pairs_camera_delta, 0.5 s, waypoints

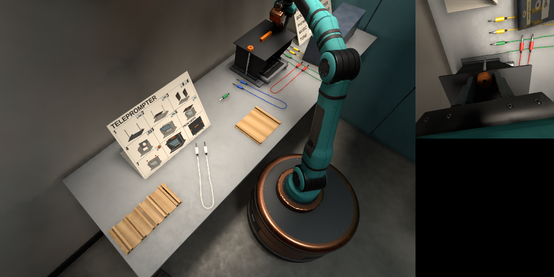R 401 -627 1409, -1 54 84, 79 52 -33, 44. Base. Camera 1058, 0 -54 -84

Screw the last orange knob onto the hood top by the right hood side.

position x=+0 y=+0 z=+0 rotation rx=+0.0 ry=-7.0 rz=-11.3 grip=-25 | base forward=+0 left=+0 turn_left=+0.0
